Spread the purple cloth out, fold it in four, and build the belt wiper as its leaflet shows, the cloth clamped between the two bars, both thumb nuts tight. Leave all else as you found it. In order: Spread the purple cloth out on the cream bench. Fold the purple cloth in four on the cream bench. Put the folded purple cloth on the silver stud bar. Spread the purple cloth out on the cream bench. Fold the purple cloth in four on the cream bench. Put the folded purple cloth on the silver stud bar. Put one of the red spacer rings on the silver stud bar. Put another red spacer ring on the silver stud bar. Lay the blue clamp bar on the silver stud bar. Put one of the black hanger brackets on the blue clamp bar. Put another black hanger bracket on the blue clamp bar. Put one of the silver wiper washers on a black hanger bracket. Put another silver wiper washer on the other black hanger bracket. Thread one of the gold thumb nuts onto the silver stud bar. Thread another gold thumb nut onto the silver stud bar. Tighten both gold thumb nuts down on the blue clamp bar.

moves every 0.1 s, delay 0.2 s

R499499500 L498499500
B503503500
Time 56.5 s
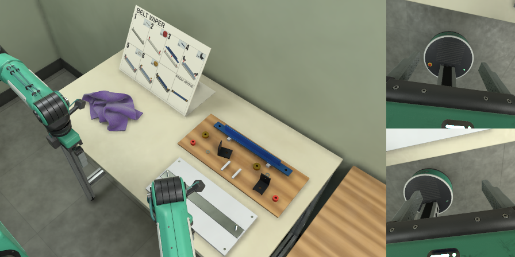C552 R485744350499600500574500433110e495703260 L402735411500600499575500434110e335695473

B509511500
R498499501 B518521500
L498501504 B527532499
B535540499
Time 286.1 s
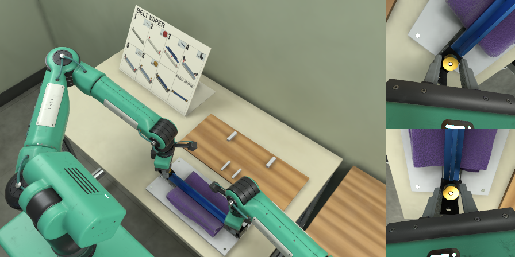C552 R533771365500600499544501590033e587716291 L474770417500600500483500401033e397688459

R499483499501460500500 L498483500500473500500e498490497
R499492500500453499500 L499492500500459500500e500492498
R500497500500445499500 L500497499500448500500e503493498
R500500500500441500500 L500500499501442500500
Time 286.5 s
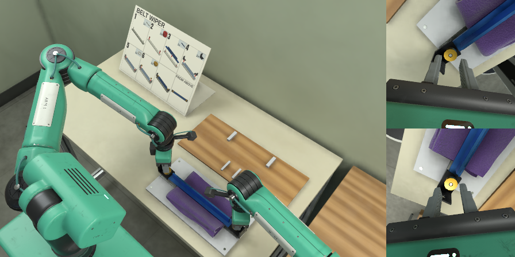C552 R533762365499600500491500600033e587711291 L474761417500600500513500401033e395683458

R499500499500441500500 L500499499501440500500e503493498
R499499499501441499500 L499499499500441500500
R499499499501441499500 L499499500500441500500e501493498
R499499499500441500500 L499499500500441500500
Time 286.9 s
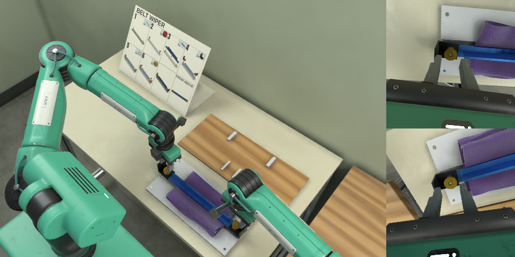C552 R533762365500600500414500551033e587711291 L475761417500600500588500452033e396681457

R499499499500441500500 L499499499501441500500e502492498
R499499500500441500500 L499499499501441499500
R499499499501440500500 L499499499501441499500e502492497
R499499499501441500500 L499500500500441500500
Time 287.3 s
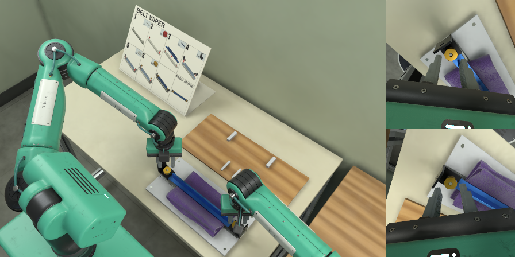C552 R533762365500600500402500480033e587712291 L474761417500600500597500523033e396677456

R500499499501441500500e500499500 L500499499500441500500e503491497
R500500500500441499500 L499499499500441500500
R500499500500441499500 L499499499501441500500e503490497
R499499499500441500500 L499499500501441500500
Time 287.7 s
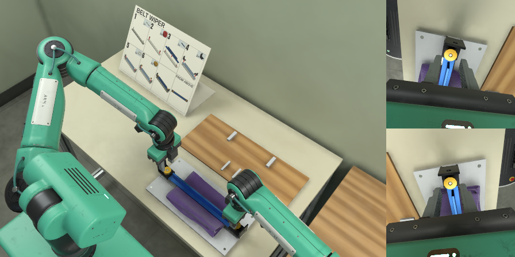C552 R533762365500600500460500408033e587712291 L474761417500600499537501593033e397674455

R499499499500441500500 L499499500501441500500e504489495
R499500499501440500500 L499500499501440499500
R499499500501441500500 L499499499501441499500e504489495
R499499499500441499500 L499499499500442500500
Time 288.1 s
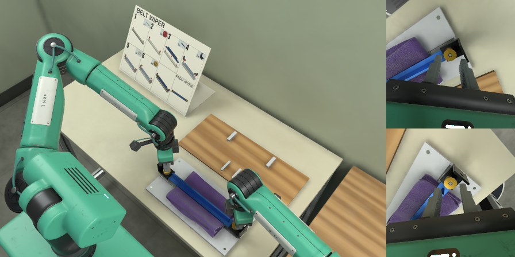C552 R533762365500600500533500406033e587712291 L474761417500600500464500593033e398670453

R499499499500441499500 L500499499500441500500e505489495
R499499499500441499500e500498501 L500500500500441500500e502501500
R500500499500443500500 L499500500501442500500
R499504500500453500500 L499504500501448500500
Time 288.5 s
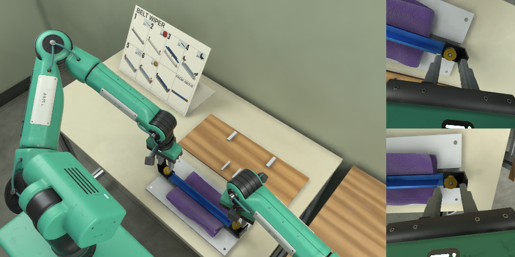C552 R533762365500600500596500472033e587712291 L475761417500600500403500525033e399667452

R499510500500465500500 L499510499501456500500
R500520499501478500500 L499520498500460500500
R500527499501488500500 L499527499500465500500e511515506
R499520499 L499519499500478500500
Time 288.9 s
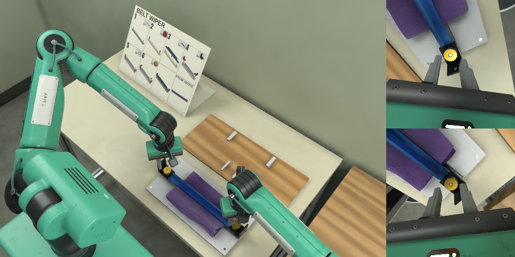C552 R533765365500600499597501523033e587715291 L474764417500600500406500466033e401667452

R499507500500499499467 L499507499500491499467
hold
R499498499500500500500
hold
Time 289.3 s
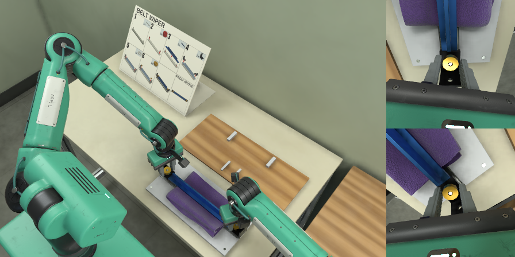C552 R533772365500600500596500529025e587717291 L475771417500600500419500442025e403670453

hold
hold
R499499499500518500500 L499499499500519500500
R499499499500537500500e500499501 L499499499500537500500
R499499499500551500500 L499499499500551500500
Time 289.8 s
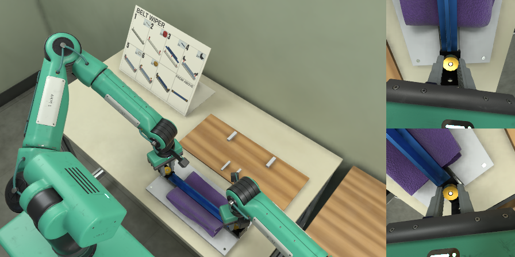C552 R533772365500600500598500521025e587718291 L475771417500600500414500449025e403671453

R499499499500557500500 L499499499500558500500e499508503
R499499499500562501500 L499499499500562500500
R499499499500564501500 L499499499499562501500
R499499499501563500500 L498499499499563501500e498509504
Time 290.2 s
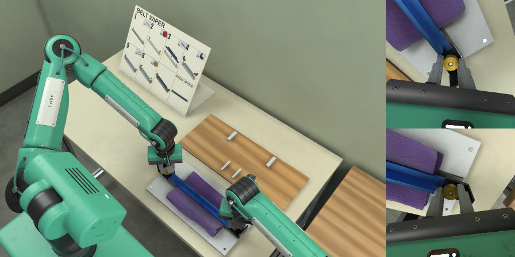C552 R533772365500600499590499456025e587718291 L475771417500600500401500514025e402674454

R499499499501562500500 L498499499499563500500
R499499499501563500500e500502499 L498499499499563500500e497507503
R499499499501564501500 L498499499499562501500
R499499499501563501500 L498499499499563501500
